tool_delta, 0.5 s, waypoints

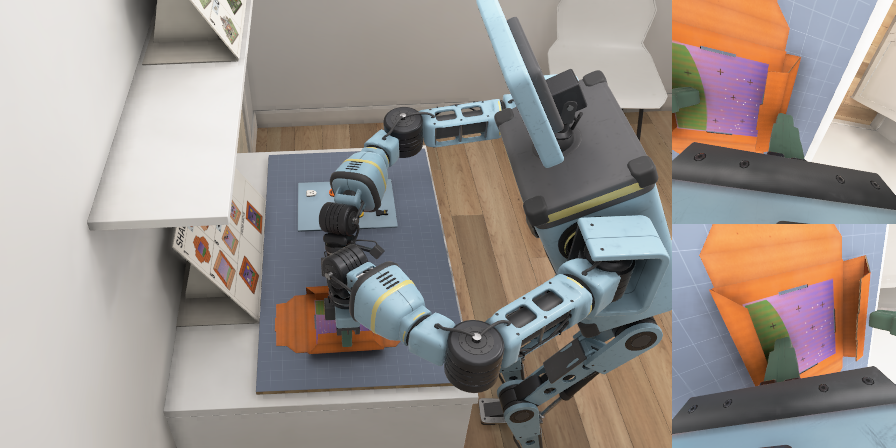R -16 1252 1024, 2 90 -43, 6 -43 -90, 0. L -7 1213 893, 0 99 -12, 6 -12 -99, 0. Base. Camera 1279, -2 70 72, 100 2 0

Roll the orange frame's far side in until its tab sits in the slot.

R500494512501501500500 L498492505511500500500 B500500500
